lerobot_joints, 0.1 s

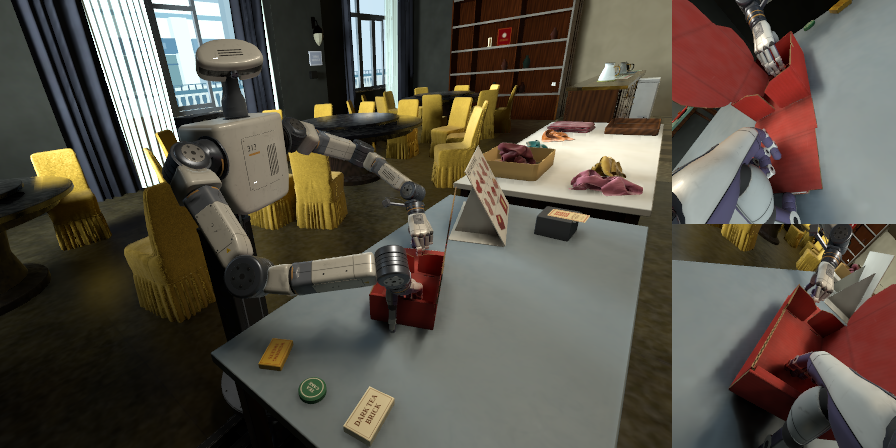R joints 44 16 -34 66 66 -86 -71, 587 -103 19, 2 -5 -100, -8 100 -5, 96, tips 15 -12 123, 21 106 124, 5 103 124, -13 107 122, -27 102 104. L joints 45 60 -68 91 98 -39 -48, 523 261 -1, 5 -6 -100, -49 87 -8, 30, tips 15 -15 107, 16 -76 108, 7 -44 74, -10 -40 66, -22 -39 60. Torso joints 693. Base. Camera 829 -784 597, -47 79 -40, 87 48 -8
{"right_j1.pos": 43.8, "right_j2.pos": 16.0, "right_j3.pos": -33.8, "right_j4.pos": 66.1, "right_j5.pos": 66.0, "right_j6.pos": -86.3, "right_j7.pos": -71.0, "right_grip.pos": 100, "right_thumb_x.pos": 15.3, "right_thumb_y.pos": -12.0, "right_thumb_z.pos": 123.0, "right_index_x.pos": 21.3, "right_index_y.pos": 105.9, "right_index_z.pos": 123.9, "right_middle_x.pos": 4.7, "right_middle_y.pos": 103.2, "right_middle_z.pos": 124.4, "right_ring_x.pos": -12.6, "right_ring_y.pos": 107.0, "right_ring_z.pos": 121.7, "right_little_x.pos": -27.4, "right_little_y.pos": 101.7, "right_little_z.pos": 103.7, "left_j1.pos": 45.0, "left_j2.pos": 59.6, "left_j3.pos": -68.3, "left_j4.pos": 91.0, "left_j5.pos": 98.2, "left_j6.pos": -39.3, "left_j7.pos": -48.0, "left_grip.pos": 31, "left_thumb_x.pos": 14.6, "left_thumb_y.pos": -15.3, "left_thumb_z.pos": 107.1, "left_index_x.pos": 16.0, "left_index_y.pos": -76.4, "left_index_z.pos": 107.8, "left_middle_x.pos": 6.5, "left_middle_y.pos": -44.0, "left_middle_z.pos": 74.1, "left_ring_x.pos": -9.8, "left_ring_y.pos": -39.8, "left_ring_z.pos": 66.2, "left_little_x.pos": -21.6, "left_little_y.pos": -39.3, "left_little_z.pos": 59.5, "t1.pos": 693.1, "forward.pos": 0.0, "left.pos": 0.0, "turn_left.pos": 0.0}

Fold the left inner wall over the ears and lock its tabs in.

{"right_j1.pos": 44.4, "right_j2.pos": 15.1, "right_j3.pos": -35.6, "right_j4.pos": 63.5, "right_j5.pos": 63.7, "right_j6.pos": -86.1, "right_j7.pos": -70.8, "right_grip.pos": 100, "right_thumb_x.pos": 15.2, "right_thumb_y.pos": -12.2, "right_thumb_z.pos": 123.2, "right_index_x.pos": 21.3, "right_index_y.pos": 105.8, "right_index_z.pos": 123.9, "right_middle_x.pos": 2.2, "right_middle_y.pos": 111.3, "right_middle_z.pos": 126.7, "right_ring_x.pos": -12.6, "right_ring_y.pos": 107.1, "right_ring_z.pos": 121.7, "right_little_x.pos": -27.9, "right_little_y.pos": 104.3, "right_little_z.pos": 102.8, "left_j1.pos": 45.1, "left_j2.pos": 58.7, "left_j3.pos": -68.4, "left_j4.pos": 90.3, "left_j5.pos": 98.3, "left_j6.pos": -39.4, "left_j7.pos": -48.0, "left_grip.pos": 28, "left_thumb_x.pos": 17.0, "left_thumb_y.pos": -18.7, "left_thumb_z.pos": 106.1, "left_index_x.pos": 15.9, "left_index_y.pos": -77.0, "left_index_z.pos": 107.6, "left_middle_x.pos": 6.5, "left_middle_y.pos": -44.0, "left_middle_z.pos": 74.1, "left_ring_x.pos": -9.8, "left_ring_y.pos": -39.9, "left_ring_z.pos": 66.3, "left_little_x.pos": -21.4, "left_little_y.pos": -39.3, "left_little_z.pos": 59.6, "t1.pos": 691.9, "forward.pos": 0.0, "left.pos": 0.0, "turn_left.pos": 0.0}
